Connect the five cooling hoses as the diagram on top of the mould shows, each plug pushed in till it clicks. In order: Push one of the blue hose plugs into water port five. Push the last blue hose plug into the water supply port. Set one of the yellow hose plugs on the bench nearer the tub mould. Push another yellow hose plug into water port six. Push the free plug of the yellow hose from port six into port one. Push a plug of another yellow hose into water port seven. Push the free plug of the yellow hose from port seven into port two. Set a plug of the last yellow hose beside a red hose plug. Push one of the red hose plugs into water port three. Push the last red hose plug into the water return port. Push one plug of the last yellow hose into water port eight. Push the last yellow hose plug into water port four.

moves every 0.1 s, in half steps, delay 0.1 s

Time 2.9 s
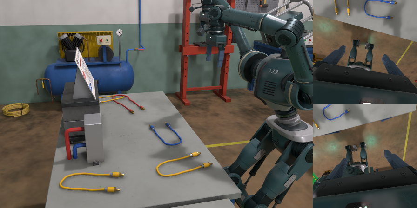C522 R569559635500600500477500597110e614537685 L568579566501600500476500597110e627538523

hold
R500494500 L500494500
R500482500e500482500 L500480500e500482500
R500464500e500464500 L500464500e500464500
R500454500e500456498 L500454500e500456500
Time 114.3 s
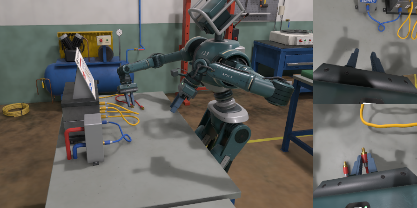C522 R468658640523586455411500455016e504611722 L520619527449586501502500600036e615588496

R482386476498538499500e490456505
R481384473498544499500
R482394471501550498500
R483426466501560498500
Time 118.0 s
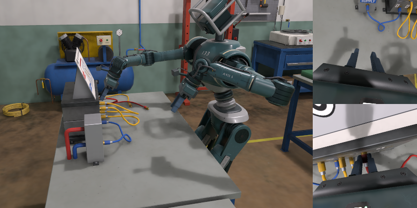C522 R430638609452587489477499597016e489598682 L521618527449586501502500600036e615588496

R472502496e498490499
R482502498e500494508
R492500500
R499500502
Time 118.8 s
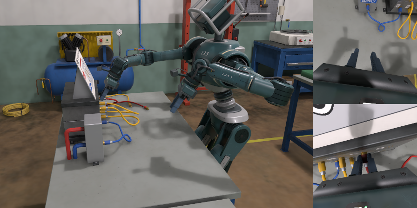C522 R430638609450586488477501597016e489597684 L520619526449586501502499600036e615588496

R502500501501500498520
R498500499
R499500502
R504496501
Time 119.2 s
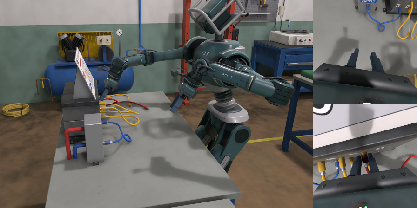C522 R430638609450586488477501597026e489597684 L521619527449586501502500600036e615588496

R518482503
R533462508
R548448513
R562442515
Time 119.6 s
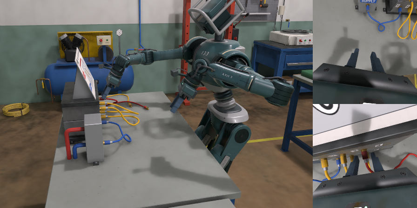C522 R434634610450586488477501597036e489596686 L520619526449586501502500600036e615588496

R580440519
R594446521502500501500e502472534
R590466522
R580492519
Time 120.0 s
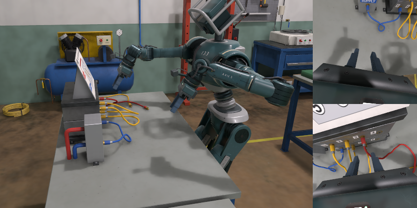C522 R451621614449585488477500597036e489591693 L520619527449586501502499600036e615588496

R557516513
R535528509
R516520503
R504508499
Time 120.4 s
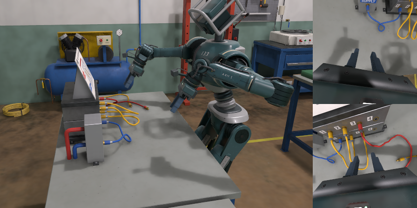C522 R464623617450585488477500597036e490592697 L520619527449586501502500600036e615588496

hold
R500500500
hold
B500503500
B500508500
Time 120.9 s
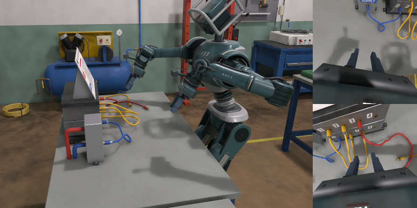C522 R464624617450586488477500597036e490593697 L520619527449586501502500600036e615588496

B500513500
B499518501
R500500500 B499523501
B500527501
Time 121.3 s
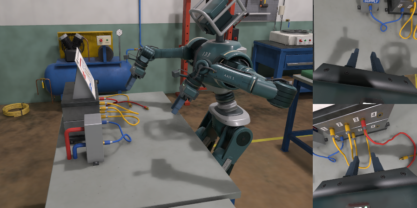C522 R465624612450586488477500597036e491593692 L522619522449586501502500600036e617588491

B500530500
B500533501
B499535501
B499536501
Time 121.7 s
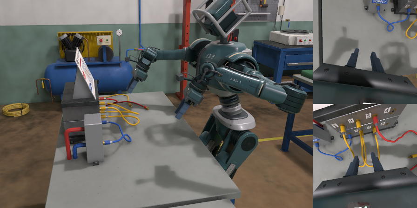C522 R469624599450586488477500597036e494593679 L525619509449586501502500600036e620588479

B500536501
B500535501
B500534501
B499532501
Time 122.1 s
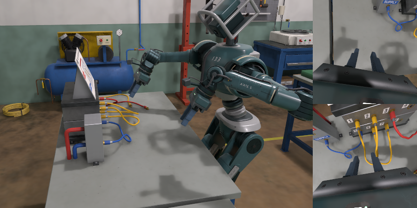C522 R472624583450586488476500597036e498593664 L529619493449586501501499600036e624588464

B499529500
B500525500
B500521501
B500516501
